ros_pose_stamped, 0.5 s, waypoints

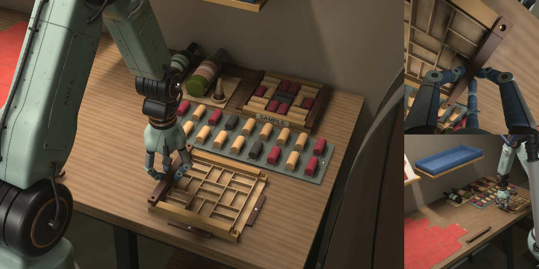R 370 -117 37, 3 -6 -100, 16 98 -6, 18, tips 0 -21 146, 12 9 144, -12 9 144. Base. Camera -543 -395 915, 76 17 -62, 24 -97 3
pose: {position: {x: 0.3701, y: -0.1170, z: 0.0373}, orientation: {x: 0.082, y: 0.996, z: -0.029, w: 0.018}}
gripper: {position: 0.0183}
thumb: {thumb_x: 0.0000, thumb_y: -0.0209, thumb_z: 0.1460}
index: {index_x: 0.0120, index_y: 0.0092, index_z: 0.1440}
middle: {middle_x: -0.0122, middle_y: 0.0093, middle_z: 0.1441}
base: {forward: 0.0000, left: 0.0000, turn_left: 0.000}

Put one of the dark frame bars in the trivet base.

pose: {position: {x: 0.3694, y: -0.1175, z: 0.0335}, orientation: {x: 0.082, y: 0.996, z: -0.027, w: 0.006}}
gripper: {position: 0.0176}
thumb: {thumb_x: 0.0000, thumb_y: -0.0204, thumb_z: 0.1455}
index: {index_x: 0.0160, index_y: 0.0092, index_z: 0.1451}
middle: {middle_x: -0.0162, middle_y: 0.0093, middle_z: 0.1451}
base: {forward: 0.0000, left: -0.0002, turn_left: 0.000}
